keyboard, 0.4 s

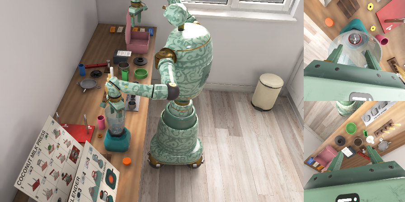R -79 833 1746, 0 100 0, -48 0 -88, 72. L -159 1050 1052, -1 100 -1, -60 0 80, 69. Base. Camera 1285, 2 66 75, 100 -4 0

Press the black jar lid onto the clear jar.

R> d2 f17 w11 L> r31 w1 x3
